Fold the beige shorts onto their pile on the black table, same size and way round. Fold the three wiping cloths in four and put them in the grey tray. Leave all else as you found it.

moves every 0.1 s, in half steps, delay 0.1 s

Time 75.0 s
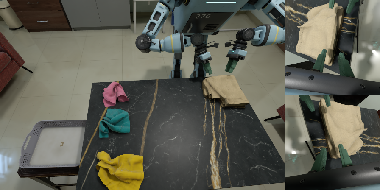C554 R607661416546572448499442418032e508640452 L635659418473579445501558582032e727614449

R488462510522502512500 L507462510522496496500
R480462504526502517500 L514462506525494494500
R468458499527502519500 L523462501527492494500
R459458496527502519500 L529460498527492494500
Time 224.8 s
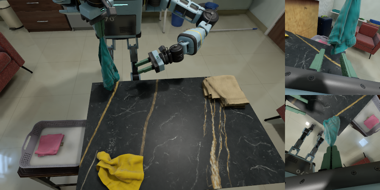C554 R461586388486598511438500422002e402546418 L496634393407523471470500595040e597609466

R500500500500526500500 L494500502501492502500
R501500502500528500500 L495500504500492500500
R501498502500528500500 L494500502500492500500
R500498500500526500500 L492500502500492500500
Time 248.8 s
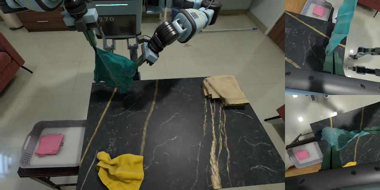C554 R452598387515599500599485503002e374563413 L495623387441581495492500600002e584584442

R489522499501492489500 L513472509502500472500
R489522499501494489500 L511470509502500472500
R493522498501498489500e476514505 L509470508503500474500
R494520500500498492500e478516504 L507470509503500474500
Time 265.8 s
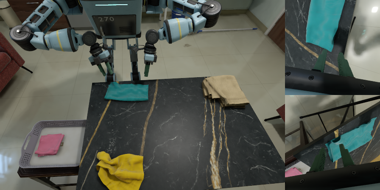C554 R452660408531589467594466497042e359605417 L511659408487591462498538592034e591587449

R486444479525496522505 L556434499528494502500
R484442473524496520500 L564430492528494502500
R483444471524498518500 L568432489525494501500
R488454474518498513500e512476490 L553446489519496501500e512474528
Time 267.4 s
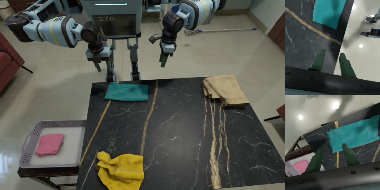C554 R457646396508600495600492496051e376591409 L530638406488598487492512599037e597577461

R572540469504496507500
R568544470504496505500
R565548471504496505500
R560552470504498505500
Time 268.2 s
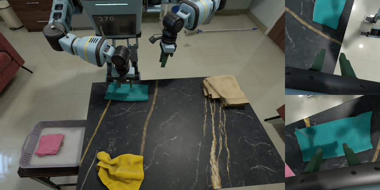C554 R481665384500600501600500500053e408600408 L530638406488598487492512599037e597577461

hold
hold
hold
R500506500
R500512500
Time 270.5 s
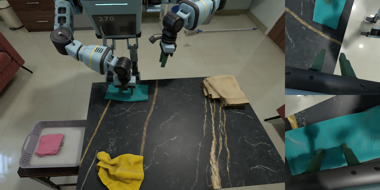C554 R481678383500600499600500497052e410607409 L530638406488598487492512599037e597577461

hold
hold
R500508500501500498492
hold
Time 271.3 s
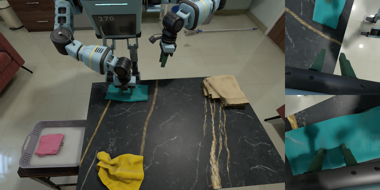C554 R481678383500600499600500497039e410607409 L530638406488598487492512599037e597577461

hold
hold
R501508502502500499493
hold
hold
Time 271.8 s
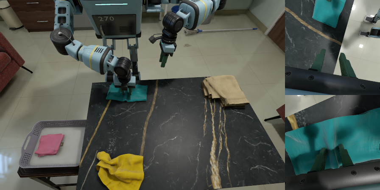C554 R481678383500600500600500497032e410607409 L530638406488598487492512599037e597577461

hold
R501508502499500498493
hold
hold
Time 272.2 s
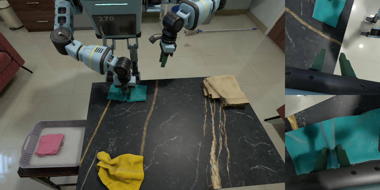C554 R481678383500600499600500497026e410607409 L530638406488598487492512599037e597577461

hold
R500508500502500499493
hold
hold
hold
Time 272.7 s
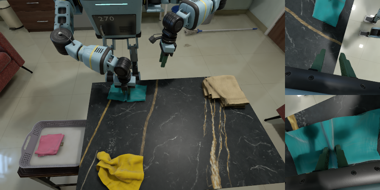C554 R481678383500600500600500497019e410607409 L530638406488598487492512599037e597577461

R500510500499500498493
hold
R501508502
hold
R500508500502498499495
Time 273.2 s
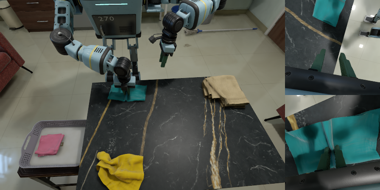C554 R481678383500600499600500497013e409607409 L530638406488598487492512599037e597577461

hold
R500508500500500500500
hold
hold
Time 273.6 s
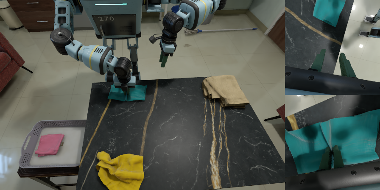C554 R481678383500600499600500497007e410607409 L530638406488598487492512599037e597577461

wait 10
R500510500
hold
R498508501
hold
hold
hold
hold
hold
hold
R500510500
hold
R498508501
hold
hold
hold
hold
hold
R500510500
hold
R498508501
hold
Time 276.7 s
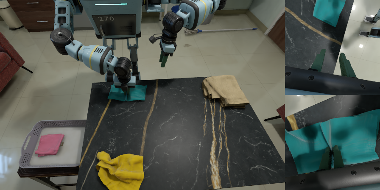C554 R481678383500600499600500498007e410607409 L530638406488598487492512599037e597577461

hold
hold
hold
R500510500
hold
hold
R500508500
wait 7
R498510501
hold
R500508500
hold
hold
hold
hold
hold
R498510501
hold
hold
hold
R500498500
R500494500
R500480500500500500495
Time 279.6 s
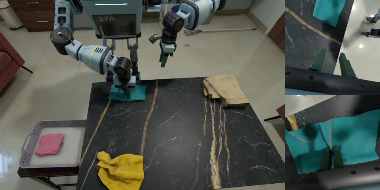C554 R481678383500600499600500498006e409607409 L530638406488598487492512599037e597577461

R498464501
R498456501
R500454500
R502454499
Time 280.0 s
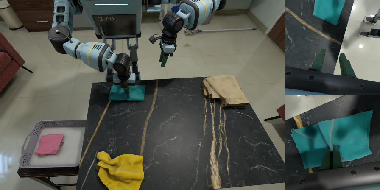C554 R480670384500600499600500497003e408603408 L530638406488598487492512599037e597577461

R500454500
R499454502502500501500 L500500500
R500456500
R500454500
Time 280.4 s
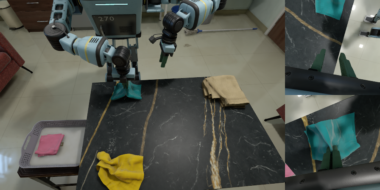C554 R481660384500600500600500497003e408597407 L530638406488598487492512599037e597577461

R500454500
R500454500
R501456502
R500454500
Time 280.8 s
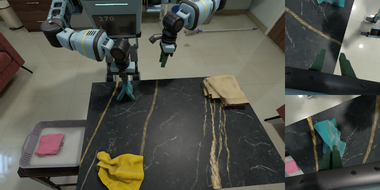C554 R481651384500600500600500497003e407592407 L530638406488598487492512599037e597577461

R500456500
R500456500
R500460500
R500470500
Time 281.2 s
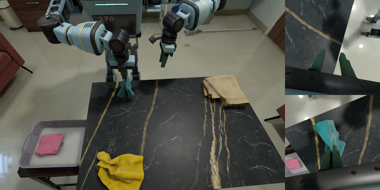C554 R481641383500600500600500497003e407587407 L530638406488598487492512599037e597577461

R500480500
hold
hold
R500500500
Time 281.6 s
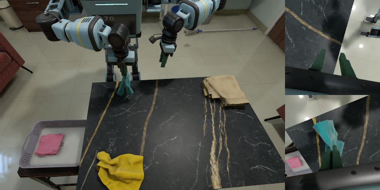C554 R481637383500600500600500497003e407586407 L530638406488598487492512599037e597577461

hold
hold
hold
R494500500500504500500
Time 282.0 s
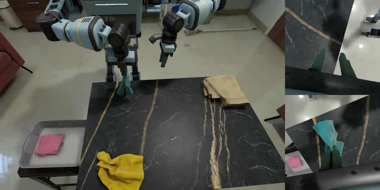C554 R481637383500600500600500497003e407586407 L530638406488598487492512599037e597577461

R487498498500508500500
R477496494502516499500
R471494492501522498500
R464494492501524498500
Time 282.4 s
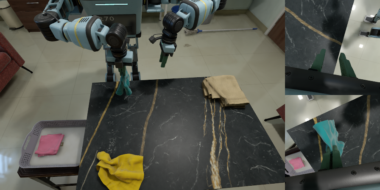C554 R477637383500600501599500488003e403586406 L530638406488598487492512599037e597577461

R462494490502526499500
R462494490502528499500
R462494490499528498500
R460496491499526498500
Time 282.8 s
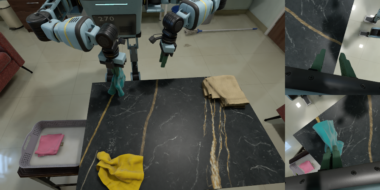C554 R469636381502600501595499469003e394586406 L530638406488598487492512599037e597577461

R459496489502526499500
R459496489502528499500
R459496489501528498500
R459496489501526498500
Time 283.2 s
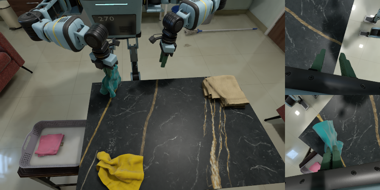C554 R460635378503600501587498451003e386586407 L530638406488598487492512599037e597577461

R457496489502526499500
R458496491502526499500
R457496489499528498500
R457498487501528498500
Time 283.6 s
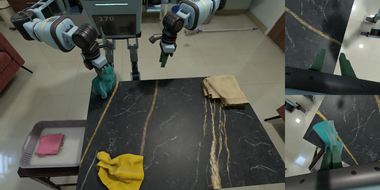C554 R451634376505600501575497434003e378586408 L530638406488598487492512599037e597577461

R457498489502526499500
R457498487502526499500
R455498488502528499500
R453498489504528499500
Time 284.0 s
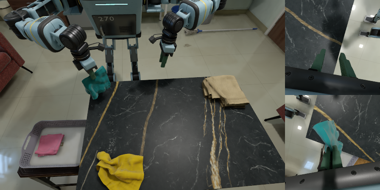C554 R442633374506600501561497421003e370586411 L530638406488598487492512599037e597577461

R455498490504526499500
R455498488501526498500
R453498489501526498500
R451498489502528499500e465494516
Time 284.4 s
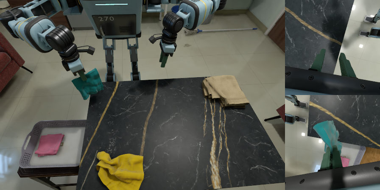C554 R432633371508600501544497410003e363587413 L530638406488598487492512599037e597577461

R452498487504528499500
R452498487504526499500
R451500487502526499500
R453500489502526499500
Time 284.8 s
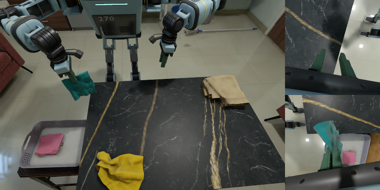C554 R422633369509600502525499403003e356586417 L530638406488598487492512599037e597577461

R457500489501524498500
R466500491501518498500
R477500494502512499500
R491498496
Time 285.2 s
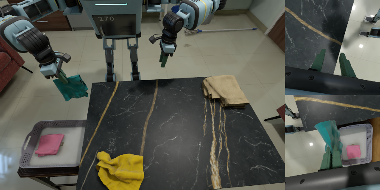C554 R413633367511599501510500400003e352587419 L530638406488598487492512599037e597577461

R498498499500502500500
hold
hold
hold
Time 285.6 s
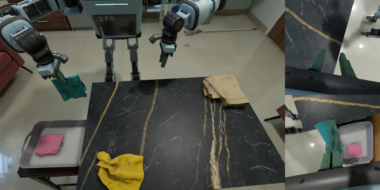C554 R413632366511599501508500400003e352587419 L530638406488598487492512599037e597577461

hold
B505498500
B515493500
B529486501
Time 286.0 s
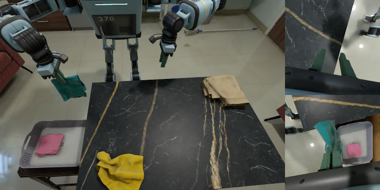C554 R412632365510599501508500400003e351587417 L529637404487598487492512599037e596577458

B540481501
B549477501
B553475501
B553475501
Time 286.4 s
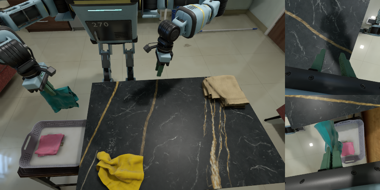C554 R404632343511599501508500400003e343587396 L521638383488598487492512599037e588577438

B548477501
B539481501
R501498504 B527487501
B514493500
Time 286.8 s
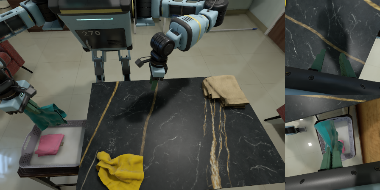C554 R397633325511599502509501400003e337587378 L514638364488598488491511599037e581577421

hold
hold
hold
hold
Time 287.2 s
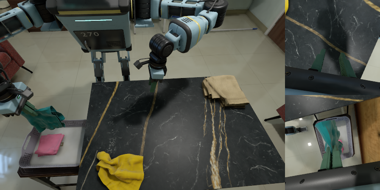C554 R397632325511599501509500400003e336587377 L514638365488598487491512599037e581577420

hold
hold
hold
hold
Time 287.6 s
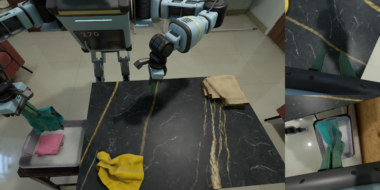C554 R397632325511599501509500400003e336587377 L514638364488598487491512599037e581577420

hold
hold
hold
hold
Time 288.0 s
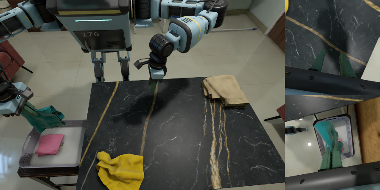C554 R397633324511599501509500400003e336587377 L514638364488598487491512599037e581577420

hold
hold
hold
hold
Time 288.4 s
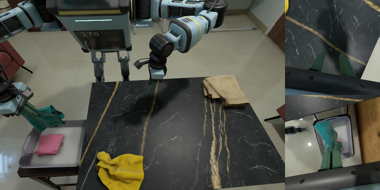C554 R397633324511599501509500400003e336587377 L514638364488598487491512599037e581577420

hold
hold
hold
hold
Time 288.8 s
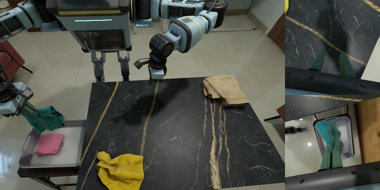C554 R397633324511599501509500400003e336587377 L514638364488598487491512599037e581577420

hold
hold
hold
hold
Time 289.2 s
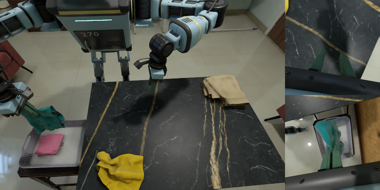C554 R397633324511599501509500400003e336587377 L514638364488598487491512599037e581577420

hold
hold
hold
hold
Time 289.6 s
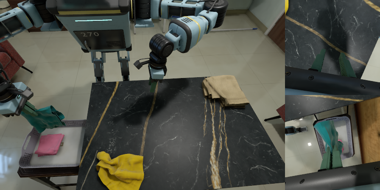C554 R397633324511599501509500400003e336587377 L514638364488598487491512599037e581577420

hold
R500506492
R497512482498500499500
R497526468494500500500
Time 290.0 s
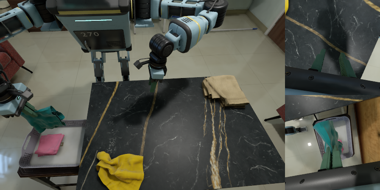C554 R397634323511599501509500400003e337587377 L514638364488598487491512599037e581577420

R495536454490502501500
R496546443487502499500
R495552439487500497500
R495556439487500497500
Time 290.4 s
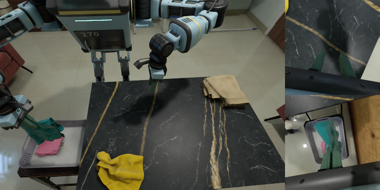C554 R396643311511599493509492401003e340592375 L514638364488598487491512599037e581577420

R496556441485502500500
R499556444485502500500
R500556448485502498500
R502556454487502497500
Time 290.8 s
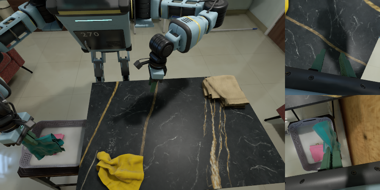C554 R395655300512598483508482402003e345597373 L514638364488598487491512599037e581577420

R504558455487500499500
R506560457489500499500
R505560459489500499500
R503560466489502499500
